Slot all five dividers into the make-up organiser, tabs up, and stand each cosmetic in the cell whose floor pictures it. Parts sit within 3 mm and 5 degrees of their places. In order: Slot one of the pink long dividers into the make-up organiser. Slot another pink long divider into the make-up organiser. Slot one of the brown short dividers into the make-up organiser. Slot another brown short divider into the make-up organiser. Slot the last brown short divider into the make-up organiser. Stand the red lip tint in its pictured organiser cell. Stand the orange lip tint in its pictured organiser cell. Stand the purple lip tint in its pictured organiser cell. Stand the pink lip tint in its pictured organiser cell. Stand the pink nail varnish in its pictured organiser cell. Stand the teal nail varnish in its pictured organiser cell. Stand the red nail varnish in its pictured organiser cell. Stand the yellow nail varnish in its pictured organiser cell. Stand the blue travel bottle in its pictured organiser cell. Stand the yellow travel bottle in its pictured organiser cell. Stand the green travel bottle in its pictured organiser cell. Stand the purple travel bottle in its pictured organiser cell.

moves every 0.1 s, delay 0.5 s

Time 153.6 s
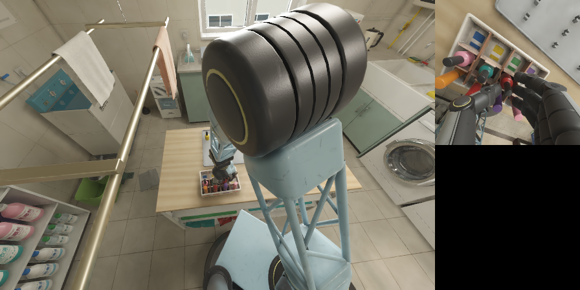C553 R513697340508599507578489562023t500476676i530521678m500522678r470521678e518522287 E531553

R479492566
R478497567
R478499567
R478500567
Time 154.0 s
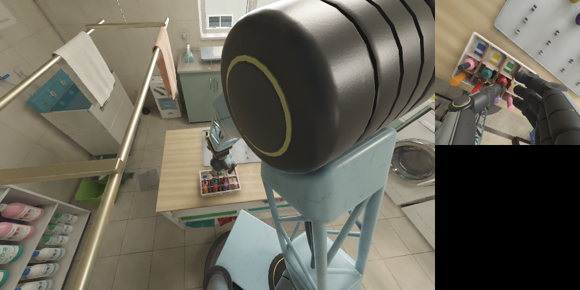C553 R510683348508599507578489562024t500475676i530522678m500523678r470523678e523517281 E531553

R478501568500500501500
R478502567
R478504566
R479505564
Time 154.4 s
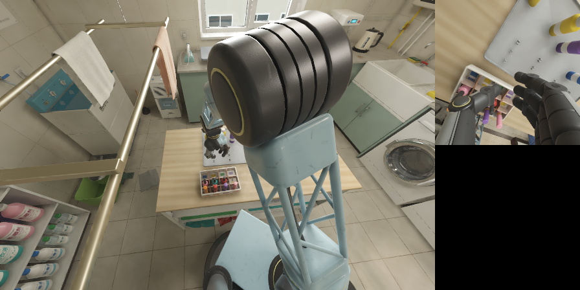C553 R503680370508599506578490562024t500475676i530522678m500523678r470523678e519525292 E531553

R481507558
R484510551
R488514538
R491516526
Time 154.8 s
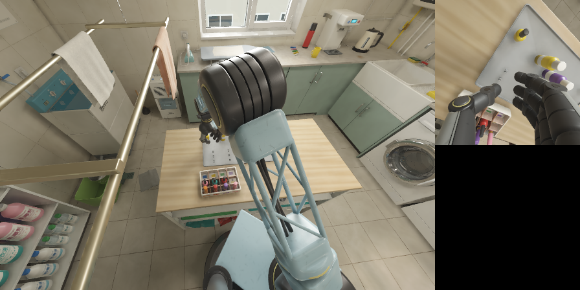C553 R492680401508600504578491562024t500475676i530522678m500523678r470523678e514538308 E531553

R495515513
R498512504501500501500
R500507500
hold
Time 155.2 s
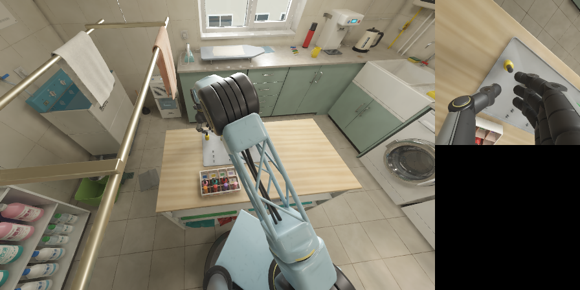C553 R485683423508600504578491562024t500475676i530522678m500523678r470523678e510555322 E531553

hold
hold
hold
hold
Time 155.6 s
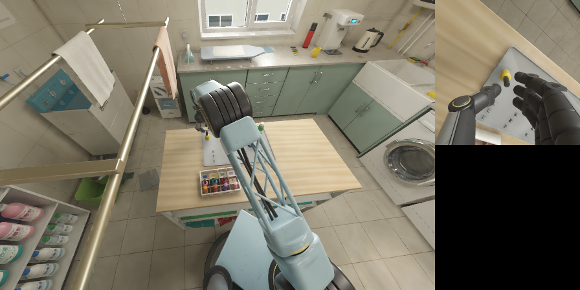C553 R483689428507600505578491562024t500475676i530522678m500523678r470523678e509564328 E531553

R500506500
R500512500
R501520499
R501522500t500502500i500499500m500497500r500497500
R501519499t500505500i500496500m500494500r500494500
R500513500t500505500
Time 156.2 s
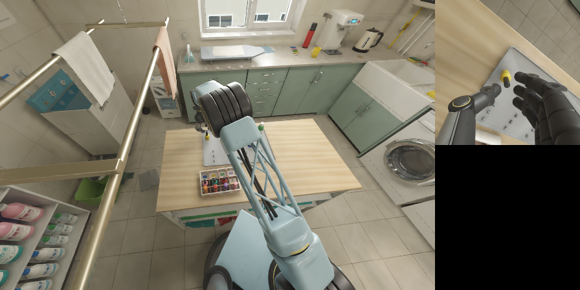C553 R483690428507600505578491562024t500475676i530522678m500523678r470523678e509564328 E531553

Rt500505500i500496500m500494500r500494500
Rt500505500i500496500r500495499
Rt500501500i500496501m500499500
Rt500502499i500501500m500497499r500499500
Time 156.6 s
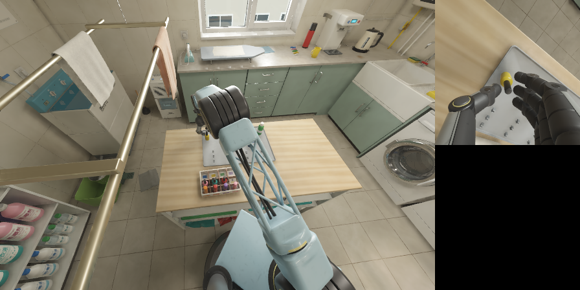C553 R483696428507600505578491562023t500475676i530522678m500522678r470522678e508568330 E531553

Rt500503498i500501499m500496498r500499499
Ri500501499
Rt500504499i500499500m500495499r500498500
R500497500m500495499
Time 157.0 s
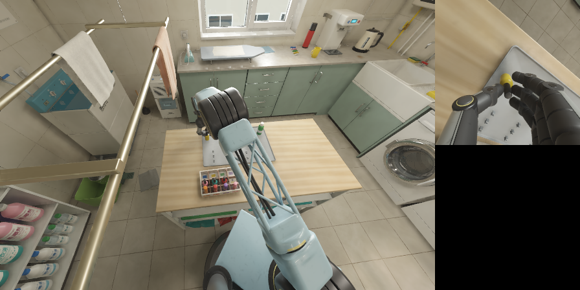C553 R483700428507600505578491562013t500480676i530517678m500517679r470515678e508569330 E531553

R500492500
R500482500
R501470499
R502461497
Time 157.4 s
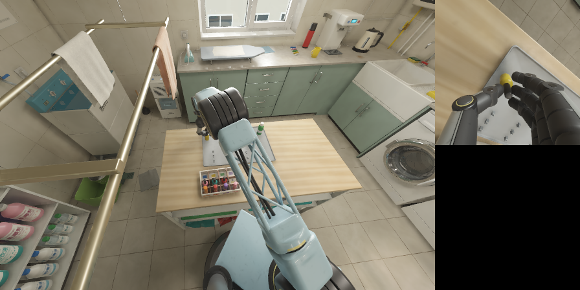C553 R483700428507600505578491562012t500481675i530517677m500517679r470513677e508569330 E531553

R505458492
R510462480
R518469464
R525479449
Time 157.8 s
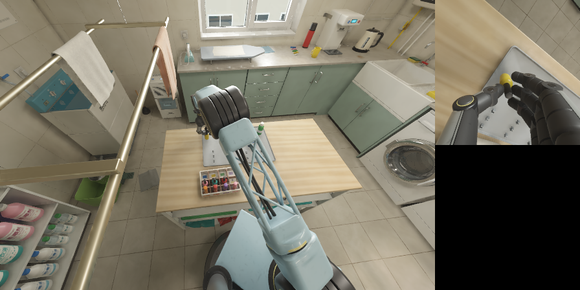C553 R483695428507600505578491562012t500481676i530516678m500517679r470512678e508568330 E531553

R529487441
R531494439
R531497438500500499500e512462462
R532499438e511465462
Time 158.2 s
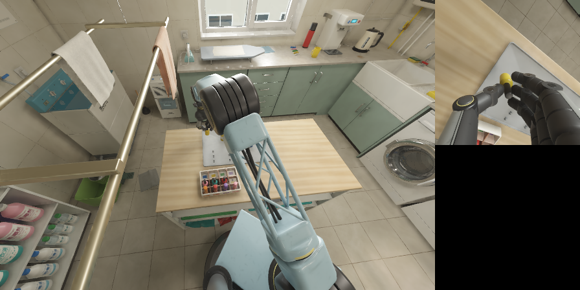C553 R486680423507600506578491562012t500481676i530516678m500517679r470512678e511557323 E531553

R531500437
R532500438
R532500438499500499500
R531501438
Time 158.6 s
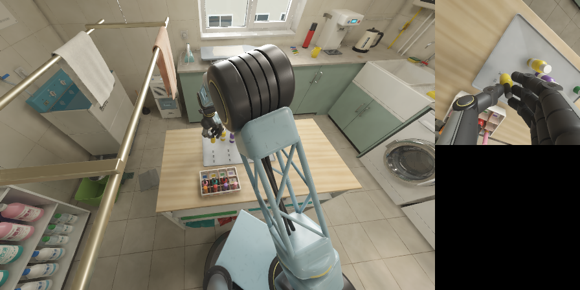C553 R498675400507600506578491562012t500481676i530516678m500517679r470512678e517537309 E531553

R530503439
R528506444
R525509451
R519513462
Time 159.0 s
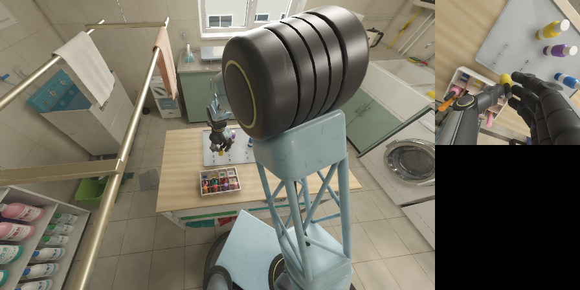C553 R510675375507599507578490562012t500481676i530516678m500517679r470512678e523524294 E531553

R513518474
R507519486
R503516495
R501509499
